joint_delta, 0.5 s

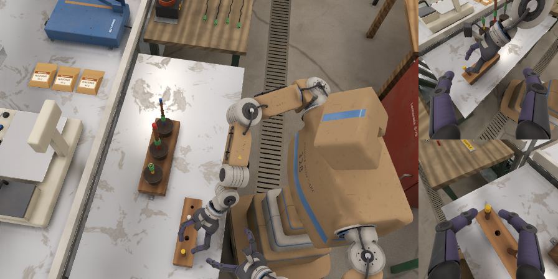R joints 106 -13 -109 73 -41 -17 -132, 515 145 165, 57 46 -68, 64 -77 1, 38, tips 0 -28 146, 0 27 147. L joints 77 64 -40 131 -70 11 -166, 392 190 284, 40 -68 -61, -86 -51 0, 126, tips 0 75 146, 0 -74 147. Torso joints 459. Base. Camera 520 392 1387, -9 -46 -88, -99 12 4

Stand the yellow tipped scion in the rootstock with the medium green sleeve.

R451472461430560497456481t500510500i500490500 L500500500500500500501500 B500500500
